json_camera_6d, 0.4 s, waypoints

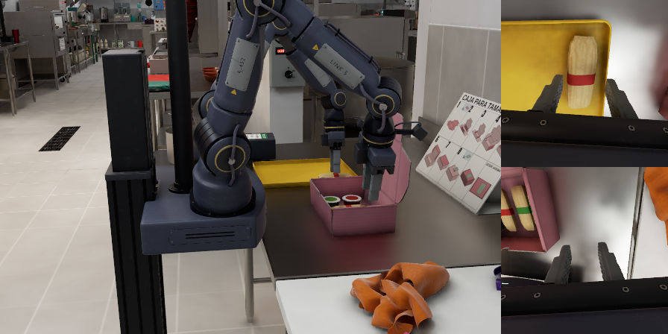R 266 50 1233, -1 85 52, 12 52 -85, 35. L 275 6 1801, 2 100 4, 1 4 -100, 56. Base. Camera 1366, -2 -96 -28
{"right": {"position": [0.266, 0.050, 1.233], "rotation": [0.993, -0.055, 0.108, 0.121, 0.518, -0.847], "gripper": 0.035}, "left": {"position": [0.275, 0.006, 1.801], "rotation": [1.000, -0.022, 0.005, 0.006, 0.043, -0.999], "gripper": 0.056}, "base": [0.000, 0.000, 0.000]}

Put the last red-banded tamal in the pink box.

{"right": {"position": [0.266, 0.050, 1.232], "rotation": [0.993, -0.054, 0.107, 0.120, 0.516, -0.848], "gripper": 0.035}, "left": {"position": [0.274, 0.023, 1.805], "rotation": [1.000, -0.028, 0.005, 0.006, 0.042, -0.999], "gripper": 0.053}, "base": [0.001, 0.000, 0.000]}
